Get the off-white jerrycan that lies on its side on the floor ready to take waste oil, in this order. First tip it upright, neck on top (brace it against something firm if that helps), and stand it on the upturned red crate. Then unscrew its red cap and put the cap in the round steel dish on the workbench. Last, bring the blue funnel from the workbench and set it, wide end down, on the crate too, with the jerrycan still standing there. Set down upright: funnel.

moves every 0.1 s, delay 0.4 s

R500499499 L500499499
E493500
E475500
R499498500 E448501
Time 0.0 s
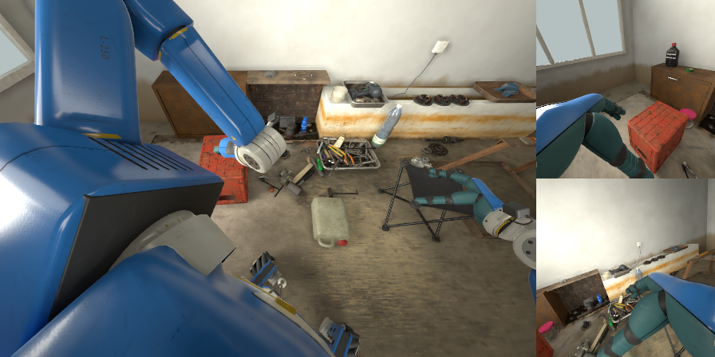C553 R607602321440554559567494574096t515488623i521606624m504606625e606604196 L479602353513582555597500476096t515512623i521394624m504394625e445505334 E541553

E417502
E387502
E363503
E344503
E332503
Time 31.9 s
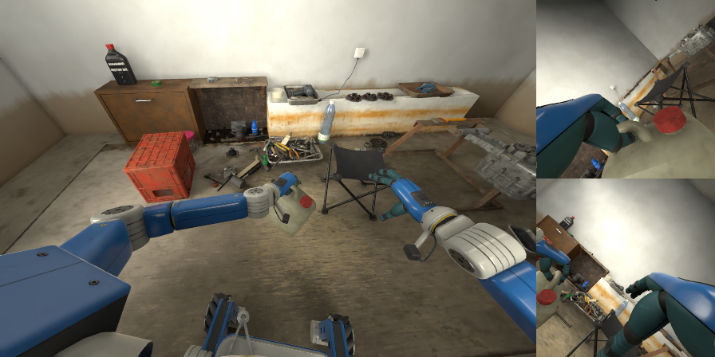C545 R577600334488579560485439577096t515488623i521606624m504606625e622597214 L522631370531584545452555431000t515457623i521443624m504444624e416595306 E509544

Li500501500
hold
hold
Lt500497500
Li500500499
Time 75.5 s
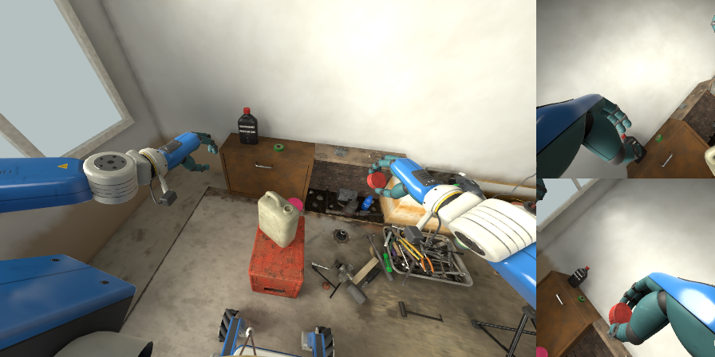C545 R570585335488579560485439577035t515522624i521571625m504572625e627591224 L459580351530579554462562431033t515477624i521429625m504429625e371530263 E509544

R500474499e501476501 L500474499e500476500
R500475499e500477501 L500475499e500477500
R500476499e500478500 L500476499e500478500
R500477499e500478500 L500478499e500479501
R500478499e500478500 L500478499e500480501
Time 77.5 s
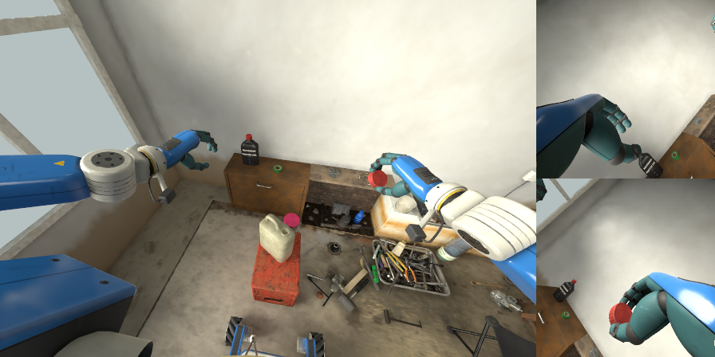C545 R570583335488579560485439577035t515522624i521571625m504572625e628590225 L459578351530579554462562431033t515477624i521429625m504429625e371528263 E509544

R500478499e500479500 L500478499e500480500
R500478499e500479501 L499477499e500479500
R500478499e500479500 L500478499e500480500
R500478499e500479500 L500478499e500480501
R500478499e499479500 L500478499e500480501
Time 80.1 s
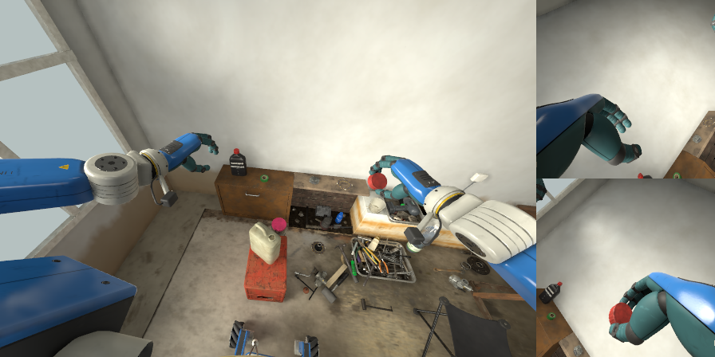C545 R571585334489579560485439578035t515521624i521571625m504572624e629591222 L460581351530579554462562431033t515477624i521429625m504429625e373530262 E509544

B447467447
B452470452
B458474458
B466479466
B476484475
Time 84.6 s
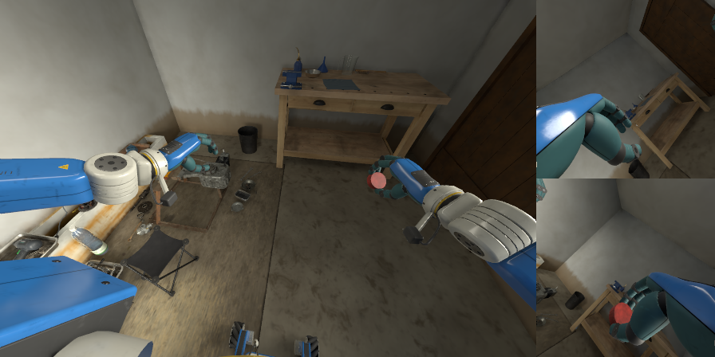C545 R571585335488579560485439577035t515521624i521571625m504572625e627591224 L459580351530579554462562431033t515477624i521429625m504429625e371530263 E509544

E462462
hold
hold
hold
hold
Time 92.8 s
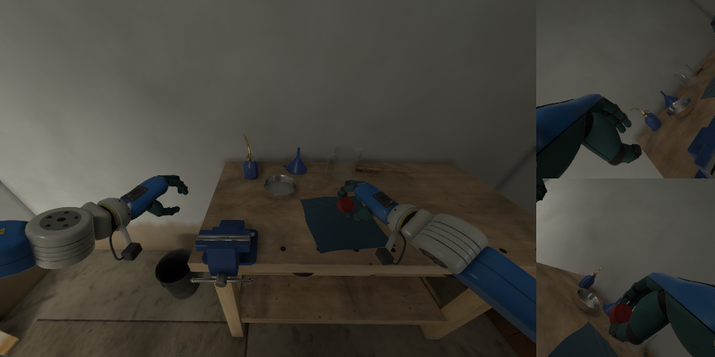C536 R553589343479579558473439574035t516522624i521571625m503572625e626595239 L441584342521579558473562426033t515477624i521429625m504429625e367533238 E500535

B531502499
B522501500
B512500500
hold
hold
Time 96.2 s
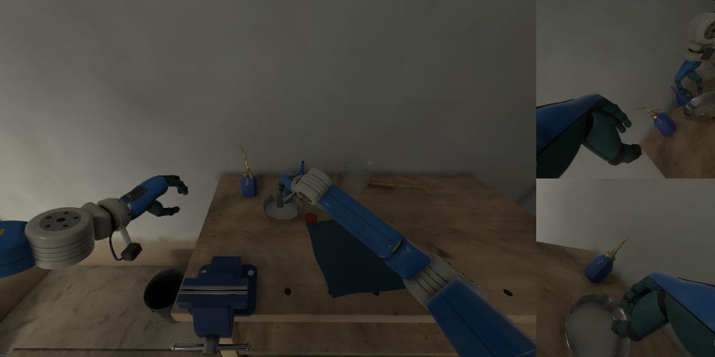C536 R515613379493596527475472593024t515527624i521566625m504566625e588599294 L441583342521579558473562426033t515477624i521429625m504429625e367533241 E500535

R531500494492514500500
R529502494492513500500
R528506495493512500500
R524515495495508499500
R519522496498504499500
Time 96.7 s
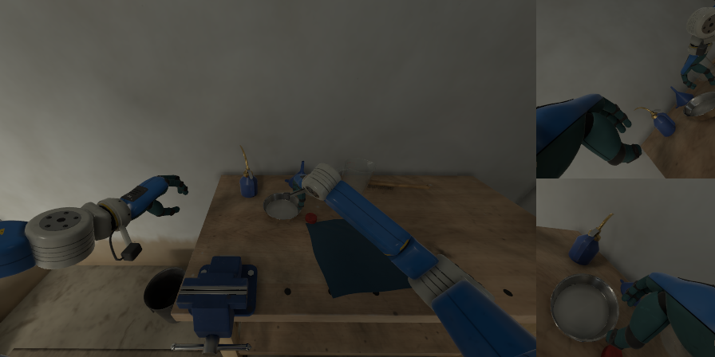C536 R529613376499599515497485599057t515511624i521583625m504583625e590599293 L441583342521579558473562426033t515477624i521429625m504429625e367533241 E500535

R511520497
R504512498
R500505499
hold
R500500499
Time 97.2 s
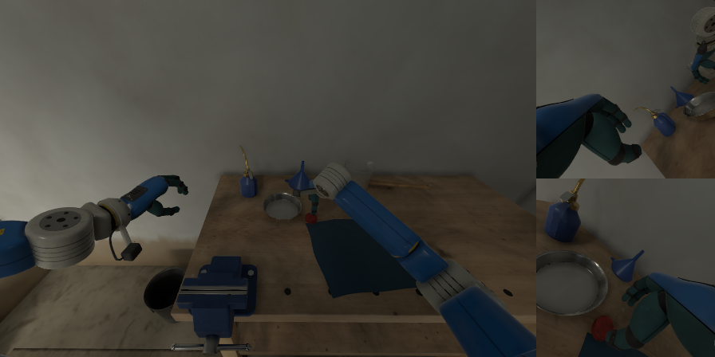C536 R541619374501600505513495599057t515511624i521583625m504583625e593600290 L441583342521579558473562426033t515477624i521429625m504429625e367533241 E500535

hold
hold
R501499499
hold
hold
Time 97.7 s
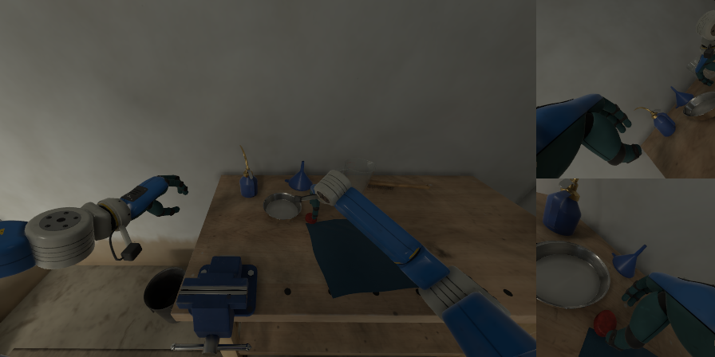C536 R542623374501600505514494599057t515511624i521583625m504583625e594601288 L441583342521579558473562426033t515477624i521429625m504429625e367533241 E500535

hold
hold
R502498499
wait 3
R501508499498499501500
R500516500496499501500
R500520500496499501500
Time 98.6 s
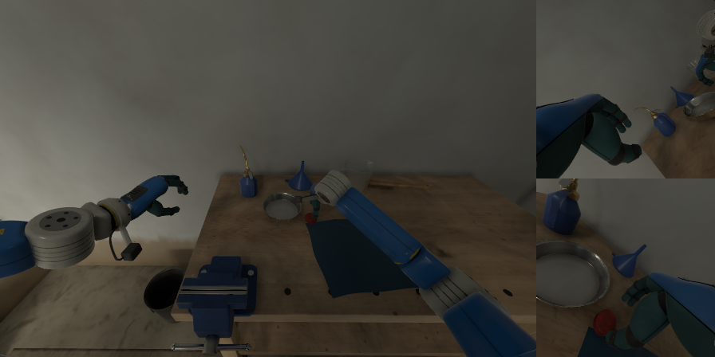C536 R542623374501600505514494599057t515511624i521583625m504583625e594601288 L441583342521579558473562426033t515477624i521429625m504429625e367533241 E500535

R500518500497499500500e499501500
R501516499
R501512499
hold
R500502499
hold
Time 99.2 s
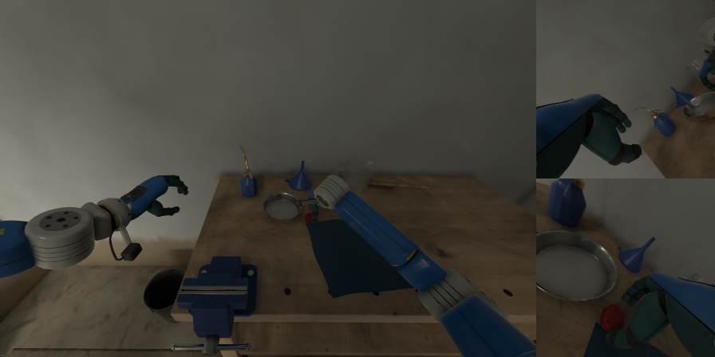C536 R542630374500600500512500599057t515511624i521583625m504583625e593603287 L441583342521579558473562426033t515477624i521429625m504429625e367533241 E500535

R501499499t500513500i500488500m500488500
hold
Rt500512500i500488500m500488500
Rt500502500i500499500m500495500
Rt500498500m500495500
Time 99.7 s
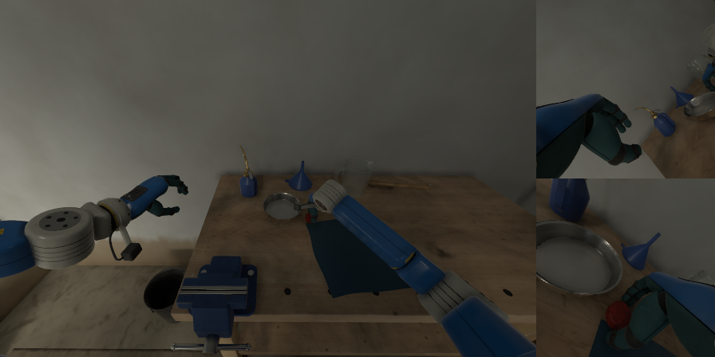C536 R542634374500600500512500599058t515510624i521583625m504583625e593604287 L441583342521579558473562426033t515477624i521429625m504429625e367533241 E500535

Rt501512498i499491498m500496499
Rt502525494i499482496m500492497
Rt502528493i499481496m500492497
Rt502526494i500483496
hold
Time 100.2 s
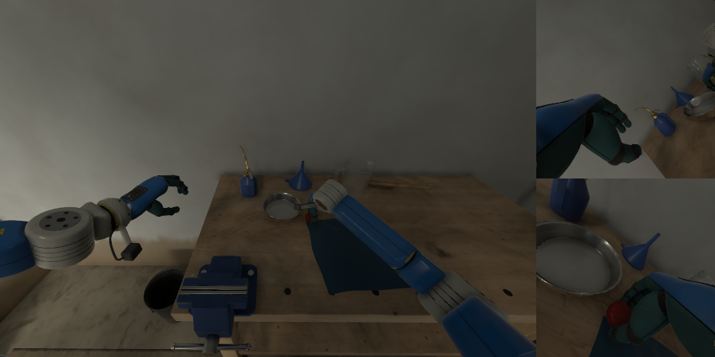C536 R542634374500600500512500599039t515518625i521574626m504570626e593603287 L441583342521579558473562426033t515477624i521429625m504429625e367533241 E500535

Rt503527493i499482495m500492497
Rt503528492m500491497
hold
R501497499t503529492i500480495
R501484499t503530491
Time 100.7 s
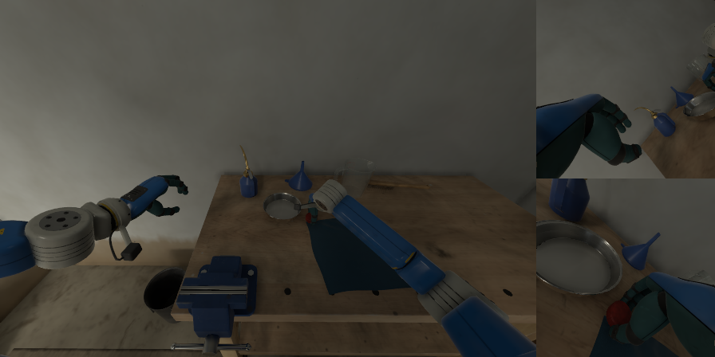C536 R542634374500600500512500599036t514519625i522572626m504569625e593603287 L441583342521579558473562426033t515477624i521429625m504429625e367533241 E500535

R500470500t503531491i499479494m501490497
R499461500
R496463500500499500500t504531491i499478494
R488470502500498500500
R479479506501497500500i499479494
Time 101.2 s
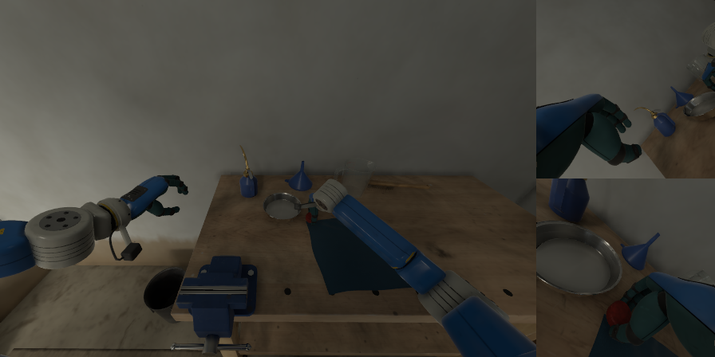C536 R542632373500600500512500599035t514520624i522572626m504569625e593603287 L441583342521579558473562426033t515477624i521429625m504429625e367533241 E500535

R468489509501496500500
R461495511502495500500
R458499511502494500500
R461501510502494500500
R470508507
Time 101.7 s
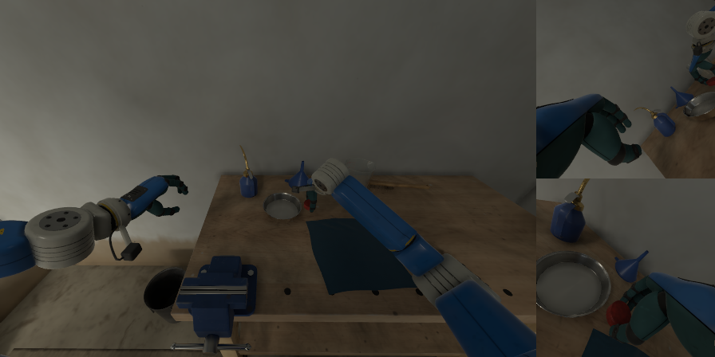C536 R538617375500600500510500600035t514520624i522571626m505569625e590597294 L441583342521579558473562426033t515477624i521429625m504429625e367533241 E500535

R480516505501497500500
R492523502
R499525500
R502522499
R501514499501500501500t502523494i499484496m500492498e502504496
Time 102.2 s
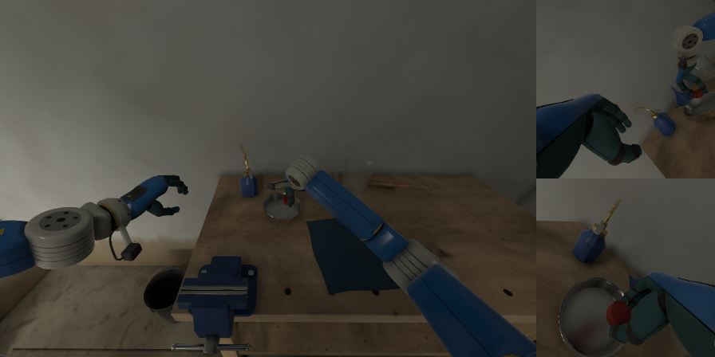C536 R519617380501600503501497600035t514520625i521572626m504569625e578596301 L441583342521579558473562426033t515477624i521429625m504429625e368533241 E500535

R501507498t501508499i500495499m500497499
R501502499t500499500i500501500m500501500
R501499499t500497500i500503500m500503500
Rt500496500i500505500m500505500
Rt501493500i500508500m500511500
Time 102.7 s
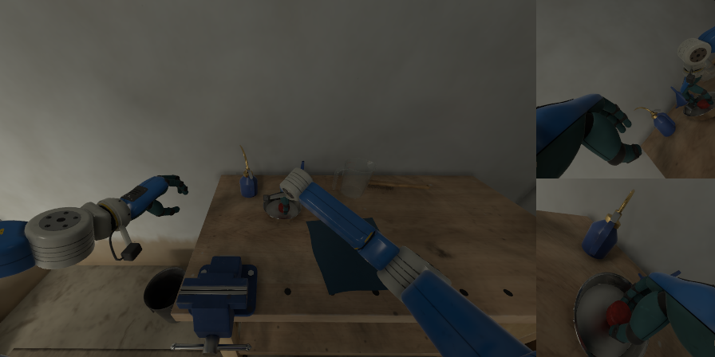C536 R516628381500600503499497600035t514520624i521572626m504569625e576600298 L441583342521579558473562426033t515477624i521429625m504429625e367533241 E500535

Rt501496500i500506500m500508500
Rt501499500i500503500
hold
Ri500499500
hold
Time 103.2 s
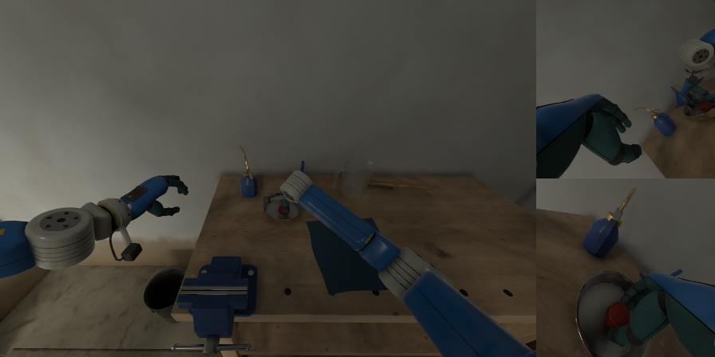C536 R516629381500600504499496600047t514514625i521577626m504575625e577600298 L441584342521579558473562426033t515477624i521429625m504429625e368533241 E500535

hold
R501480499
R501463500t500505500i500494500m500495500
R504454503501502502500
R508461508501505504500t500505500m500495500
R516471518502509507500t500501500m500499500
R522480527503513510500t500506499i500495499m500498499
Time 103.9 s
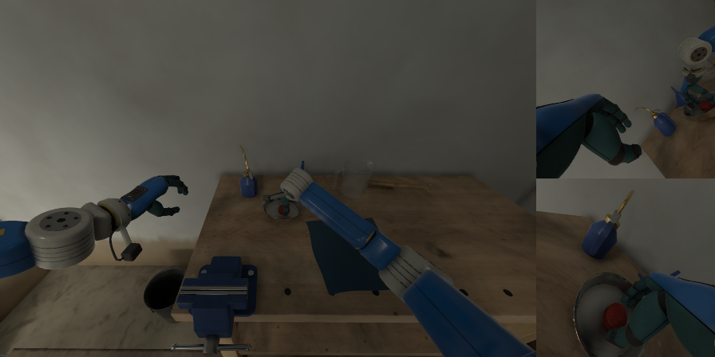C536 R516625381500600504500496600051t515513625i521580626m504580625e577599299 L441584342521579558473562426033t515477624i521429625m504429625e367533241 E500535

R526486532504515512500t500502500i500499500m500499500
R526487532504515513500t500504499i500497499m500498499
R526487532504516513500t500499500i500502500m500499500
R526487532505516513500
R526487532505516513500
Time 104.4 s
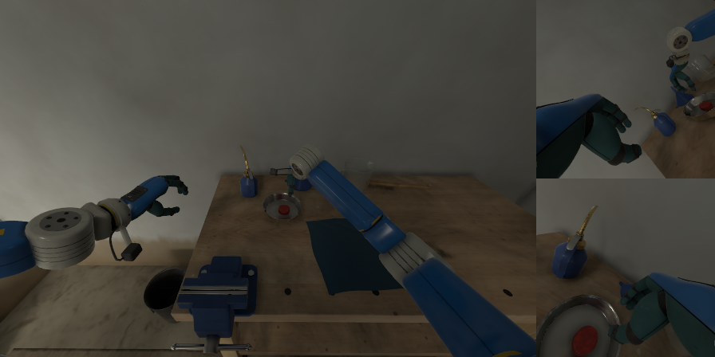C536 R522610390490599507514494599037t516520624i521572625m504574625e577593303 L441584342521579558473562426033t515477624i521429625m504429625e368533241 E500535

R526487531505516513500
R526487531504516512500
R526488531504516512500
R525487532505516512500
R524489530505515512500
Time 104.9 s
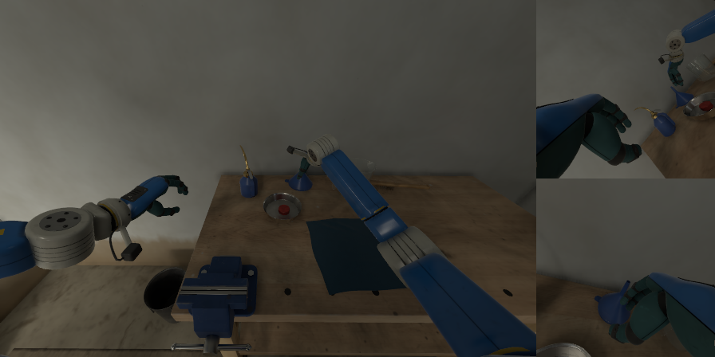C536 R534604407471594519542494591037t515520624i521573625m504573625e575590305 L441584342521579558473562426033t515477624i521429625m504429625e367533241 E500535

R514494520503510508500
R505500508
R499501501
R500501499
R500500499
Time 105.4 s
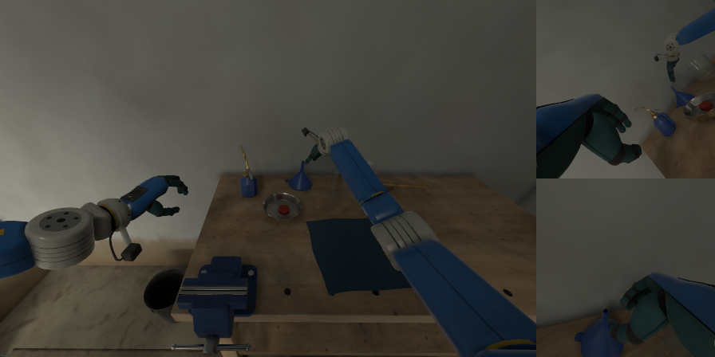C536 R546598424459585535565500576038t515520624i521573625m504573625e571582309 L441584342521579558473562426033t515477624i521429625m504429625e367533241 E500535

R501500499
hold
hold
R496507502
R492515506
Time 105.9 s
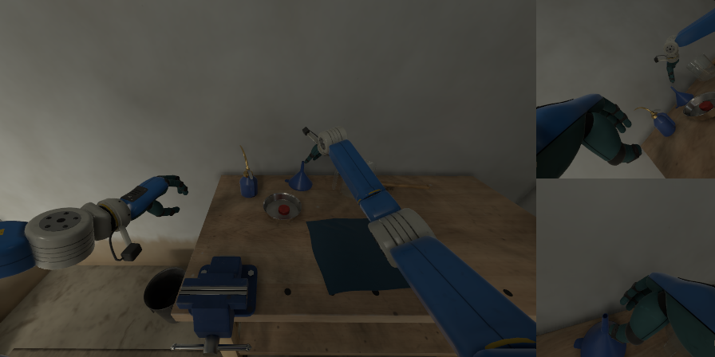C536 R546600425459584536566500575038t515520624i521573625m504573625e569581310 L441584342521579558473562426033t515477624i521429625m504429625e367533241 E500535

R490519508
R492517507
R492515506
R493513505
R497508502
hold
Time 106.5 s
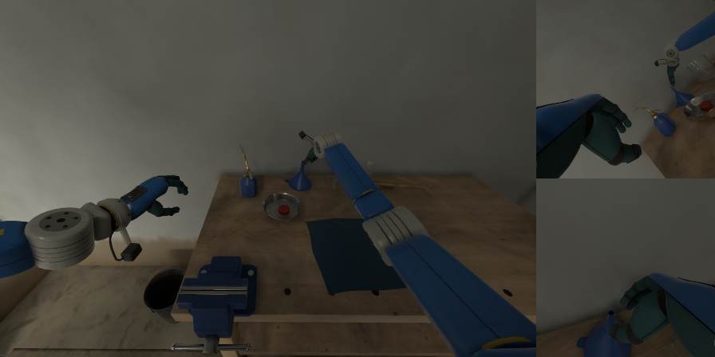C536 R543605428459584536566500575038t515520624i521573625m504573625e566580311 L441584342521579558473562426033t515477624i521429625m504429625e367533241 E500535

hold
Rt500505500i500495500m500496500
hold
Ri500495500m500496500
Rt500504500i500495500m500496500
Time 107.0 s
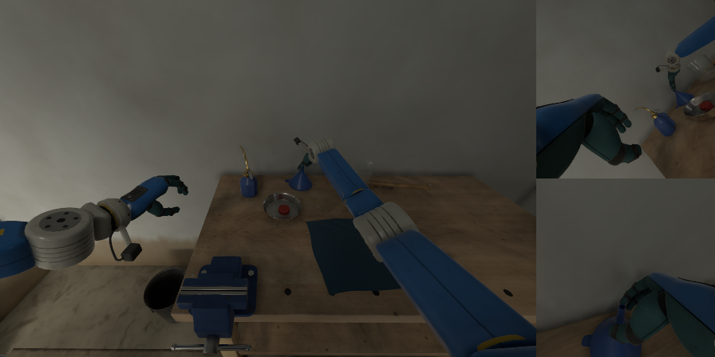C536 R540611430459584536566500575038t515520624i521573625m504573625e561579312 L441584342521579558473562426033t515477624i521429625m504429625e368533241 E500535

Rt500504500i500495500m500496500
Ri500495500m500496500
Rt499504500i500495500m500496500
Rt499504500i500495500m500496500
Rt500504500i500495500m500496500
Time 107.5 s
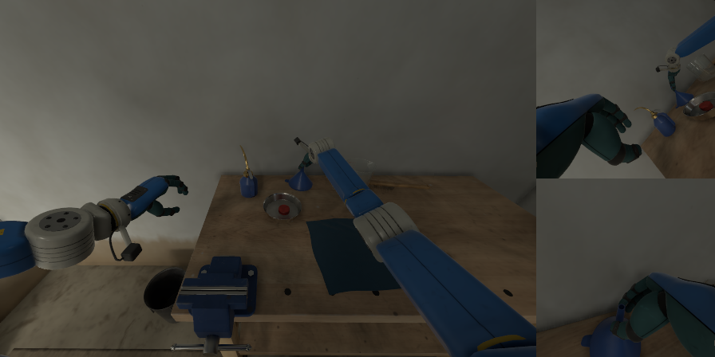C536 R540611430459584536566500575026t516526624i521566625m504567625e561579312 L441584342521579558473562426033t515477624i521429625m504429625e368533241 E500535

Rt500504500i500495500m500496500
Rt500499500i500499500m500496500
Rt500499500m500496500
Rm500496500
Rm500496501
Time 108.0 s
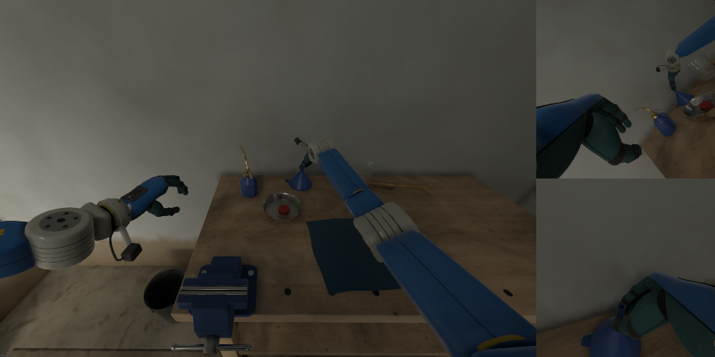C536 R540611430459584536566500575014t515531624i521559626m504561625e561579312 L441584342521579558473562426033t515477624i521429625m504429625e368533241 E500535

Rm500495500
Rt501508498i500495498m500499499
Rt501513497i499492498m500499498
Rt501511497i500494498
Ri499493498
Rt501511497i499492497m500497498
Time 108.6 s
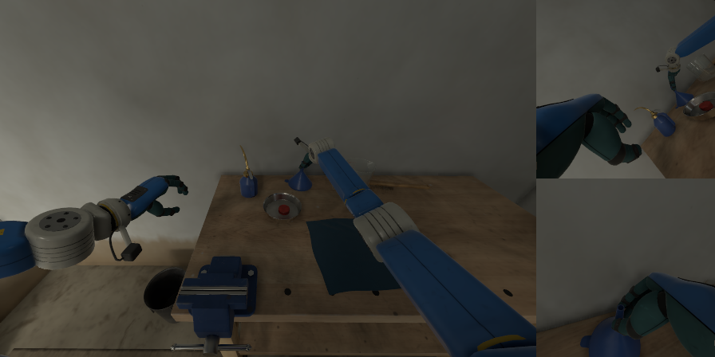C536 R540611430459584536566500575013t515529625i521559626m504555626e561579312 L441584342521579558473562426033t515477624i521429625m504429625e367533241 E500535

Rt501512496i499491496m500496498
Ri500491497
hold
hold
R501483494
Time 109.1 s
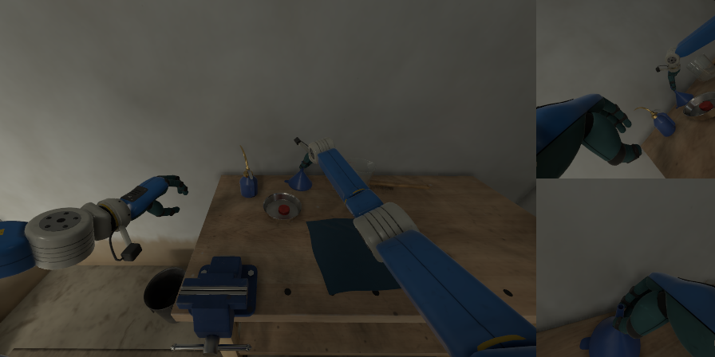C536 R540611430459584536566500575010t515532624i521558626m504556625e561579312 L441584342521579558473562426033t515477624i521429625m504429625e368533241 E500535

R500468490e513498499
R501458487e515497499
R501461484
R500466476
R500475467500499500500
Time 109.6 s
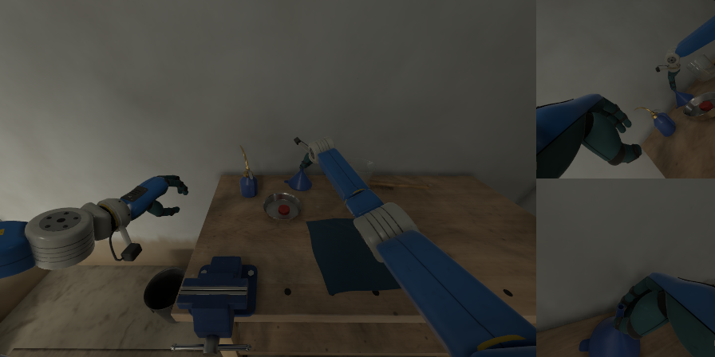C536 R540609429459584535566500575009t514533624i522558626m504556625e562579311 L441584342521579558473562426033t515477624i521429625m504429625e368533241 E500535

R500483457t503513496i499490496
R501487449500498500500t503515496i499488496m500496498
R500490444t503517495i499487495m501495498
R500492443500498501500e523523480
R500492444
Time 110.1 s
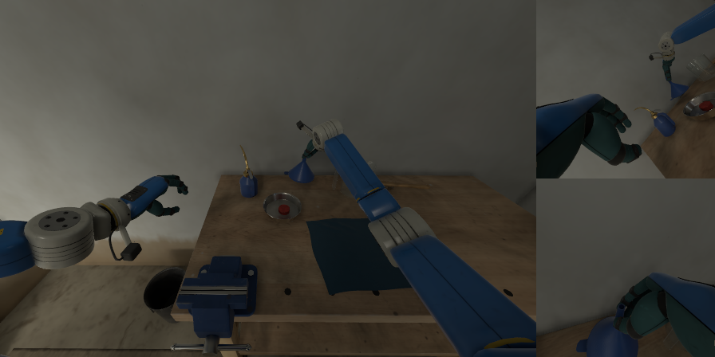C536 R540592420459584536566500575009t514533624i522558626m504556625e571582309 L441583342521579558473562426033t515477624i521429625m504429625e368533241 E500535

R500492444499498500500
R500491444499498500500
R499491444
R499491445499498500500
R500492449
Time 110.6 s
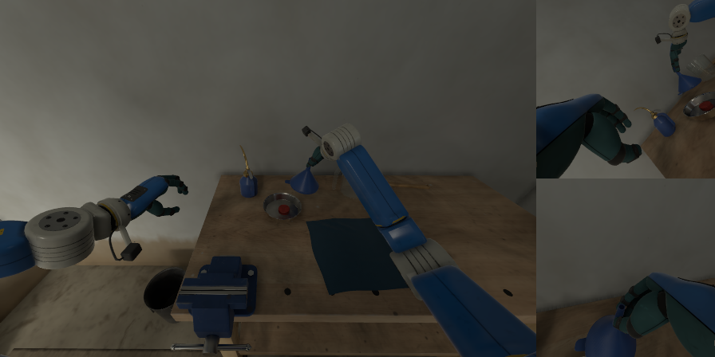C536 R539587394458583536564499577008t514533624i522557626m505556625e582595299 L441583342521579558473562426033t515477624i521429625m504429625e367533241 E500535

R500494466
hold
hold
Rt504511497i498491496m500496498
hold
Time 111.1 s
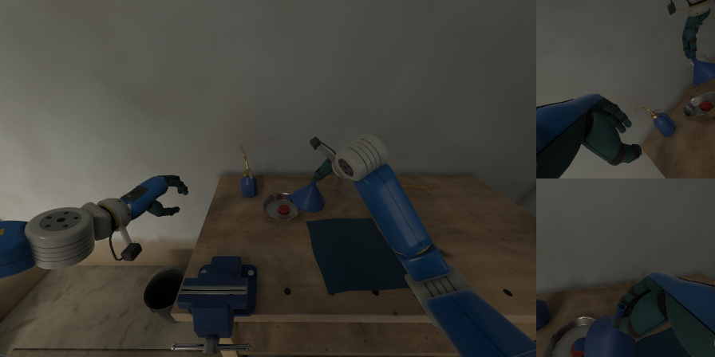C536 R539583367458584534562499578008t514533624i522557626m505556625e588602291 L441583342521579558473562426033t515477624i521429625m504429625e367533241 E500535

hold
Rm500497499
B497500501
R501499499 B491499502
B483498504
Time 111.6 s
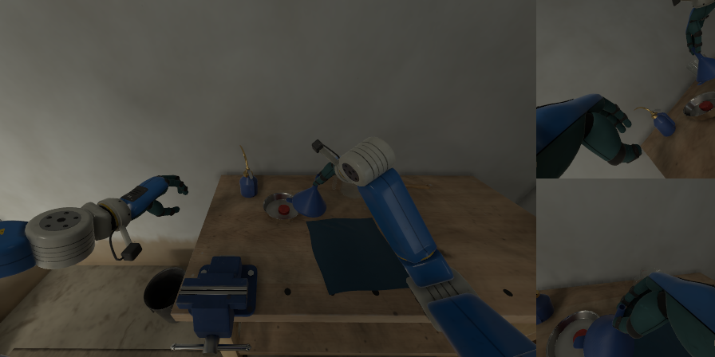C536 R538583363458584534562500579009t516533624i522558625m505555625e588603290 L441584342521579558473562426033t515477624i521429625m504429625e367533241 E500535

B476497506
B469497507
B462496509
Rt501512497m500498499 B456495510
B450494512
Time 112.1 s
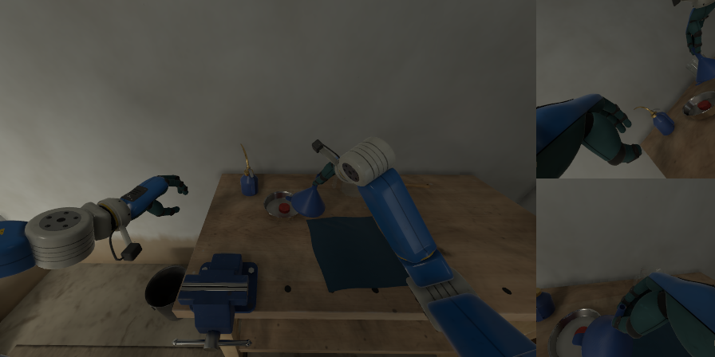C536 R538583363458584533562500579009t516532624i521558625m505555625e589603289 L441584341521579558473561426033t515477624i521429625m504429625e368533240 E500536

B445494513
B441494514
B436493515
B433492516
B431492517
